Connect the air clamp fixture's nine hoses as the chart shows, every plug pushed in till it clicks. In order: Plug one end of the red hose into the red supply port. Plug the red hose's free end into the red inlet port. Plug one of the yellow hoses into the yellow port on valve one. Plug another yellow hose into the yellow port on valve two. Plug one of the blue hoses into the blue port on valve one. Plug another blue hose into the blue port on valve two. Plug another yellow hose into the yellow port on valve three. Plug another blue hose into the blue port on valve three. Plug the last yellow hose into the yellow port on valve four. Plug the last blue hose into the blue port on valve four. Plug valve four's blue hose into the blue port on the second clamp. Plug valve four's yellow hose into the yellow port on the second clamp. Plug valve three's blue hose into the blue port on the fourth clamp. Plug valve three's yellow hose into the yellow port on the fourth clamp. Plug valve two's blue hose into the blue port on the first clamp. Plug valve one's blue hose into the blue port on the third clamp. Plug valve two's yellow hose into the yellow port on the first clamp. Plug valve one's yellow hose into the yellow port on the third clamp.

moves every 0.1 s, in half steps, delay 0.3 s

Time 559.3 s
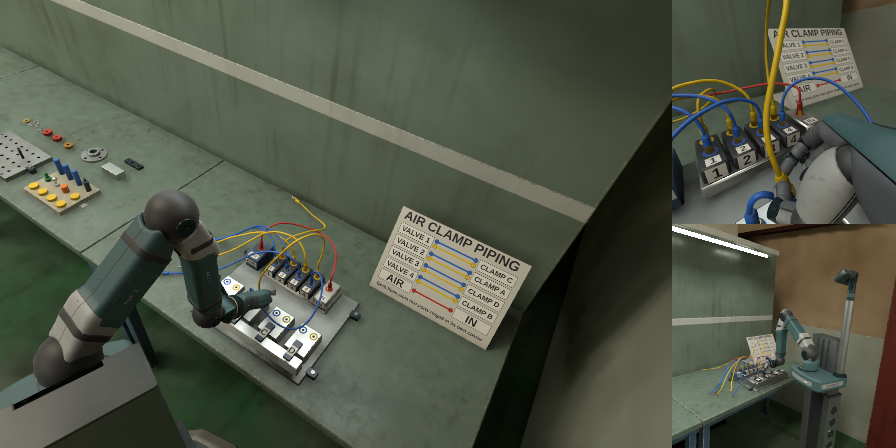C544 R467767442497572570599495509001t515535607i519557610m507545563e435646396

R501506502517510509500
R500508500510506506500
R502512499
R501514497502502499500
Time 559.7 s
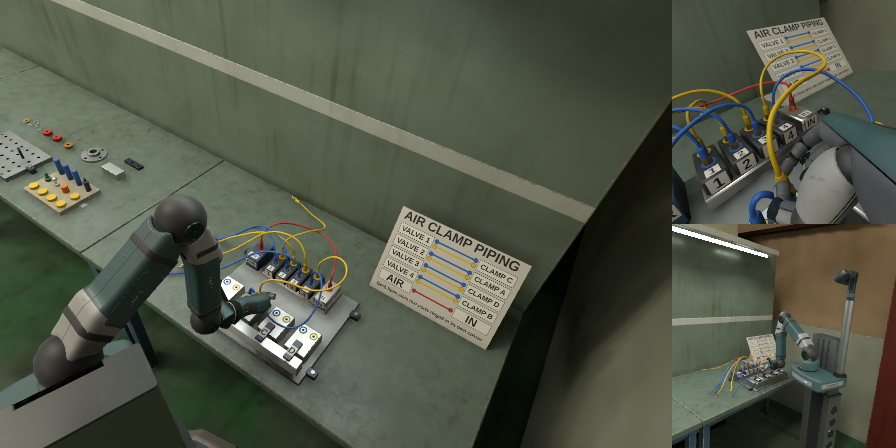C544 R467768442499561579600501500001t515535607i519557610m507545563e438651398

R501514495
R500510496
hold
hold
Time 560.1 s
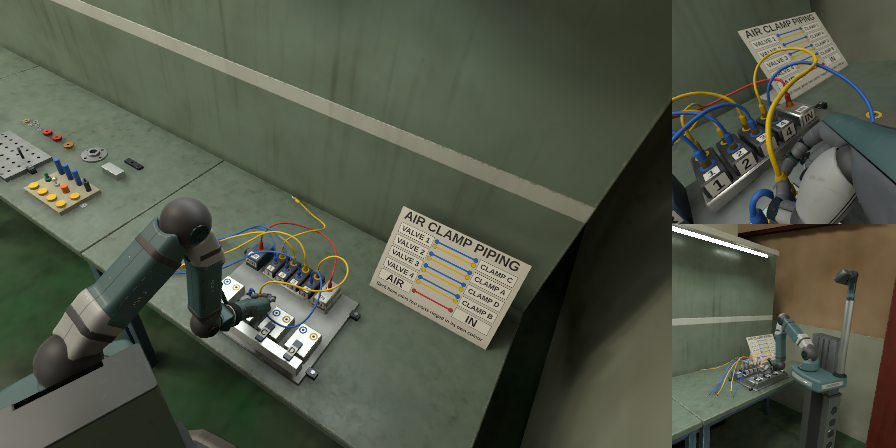C544 R467770442500556583600505496001t515535607i519557610m507545563e440654400

hold
R501508497499500498500
R501510497500498496500
R499514498501498490500
R500516500501496486500
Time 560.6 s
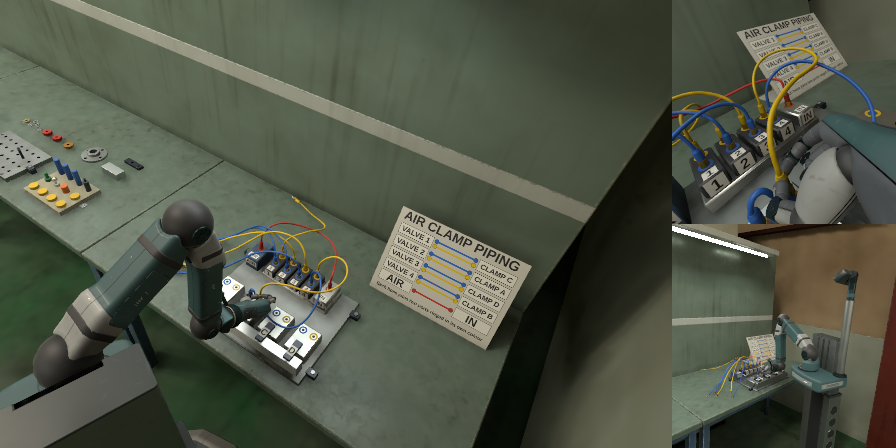C544 R467771442501555583600504496001t516535606i519557610m507545563e440655400

R500518500499494482500
R499520498499494482500
R500522500498496485500
R500522500498496488500
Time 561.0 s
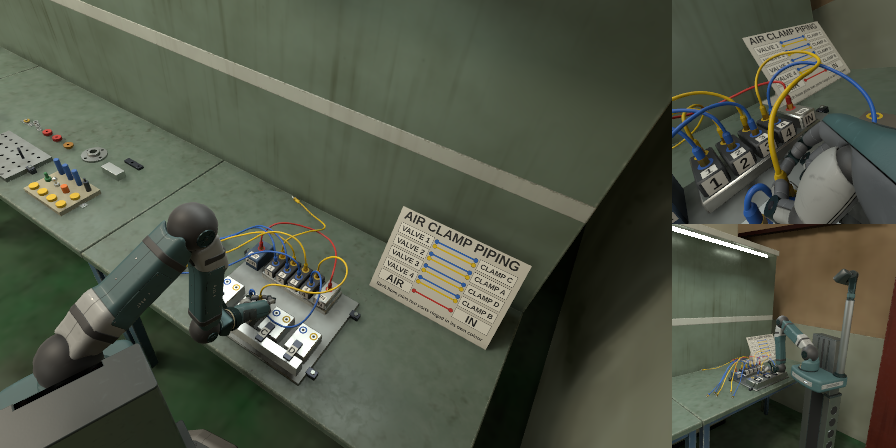C544 R467772442503555584600497498001t518535607i519557610m507545563e442659402

R500522500498498489500
hold
hold
hold
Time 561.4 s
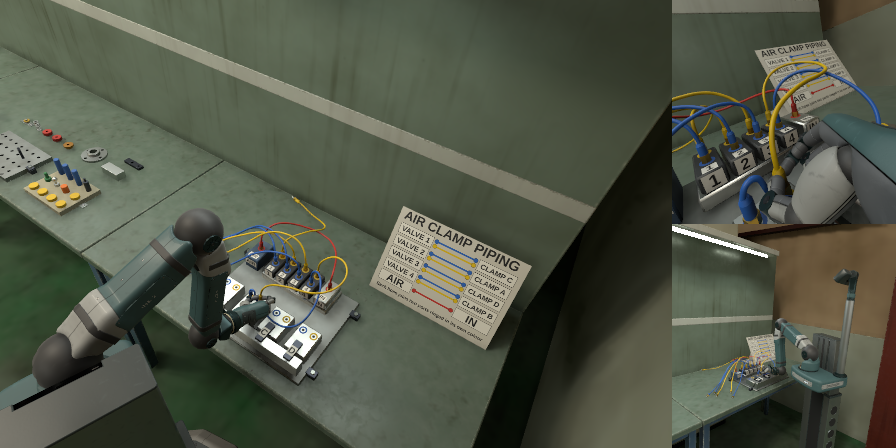C544 R467773442507554584599485502000t523536606i519557610m507545563e444664404

R500520500
R501524502
hold
hold
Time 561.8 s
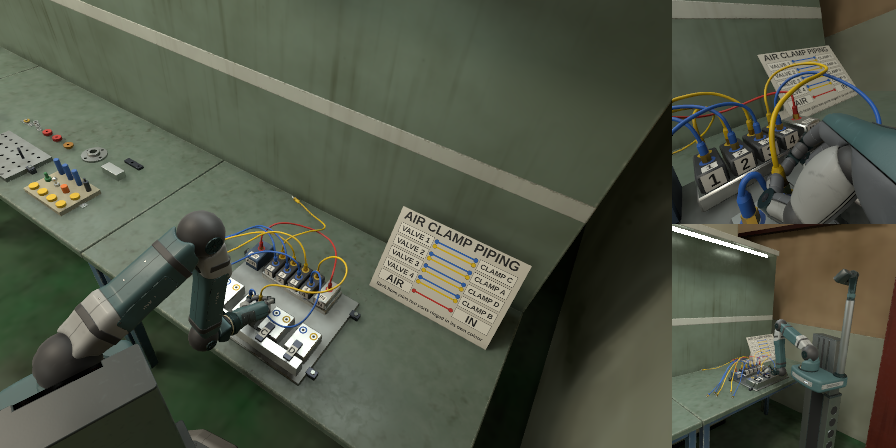C544 R467774442508553584598482502000t524536606i519557609m507545563e444666405

R497518499497500502500
hold
hold
R497508499
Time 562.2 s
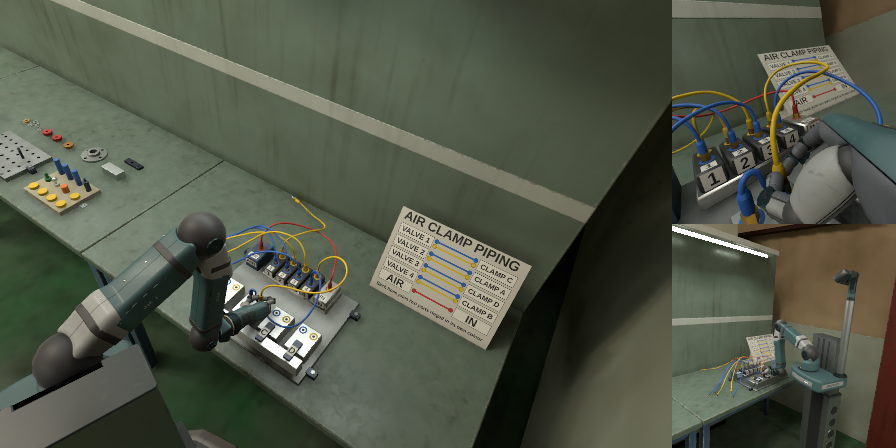C544 R468774442508553584598482502000t526537606i519557609m507545563e445667405

R497500499
R500500500
hold
R500502500
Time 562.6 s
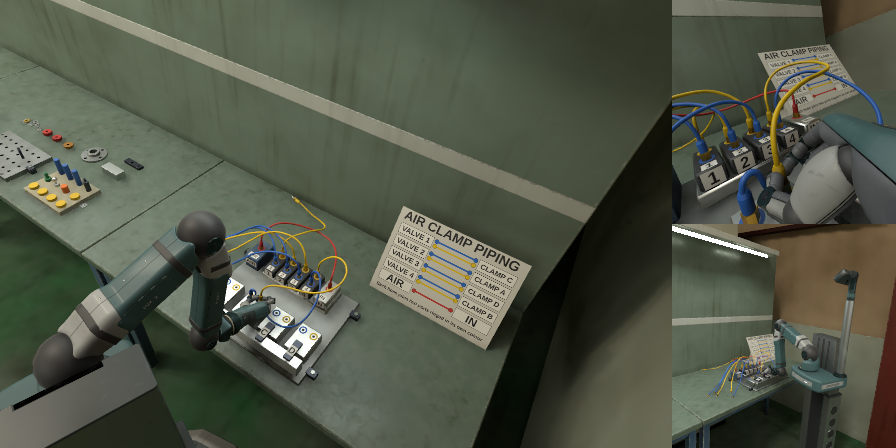C544 R467774442507554584598483502000t525537606i518557609m507545563e444666405

hold
R500500500
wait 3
Rt499520486i505478483
Rt498516490i504483487m500500502
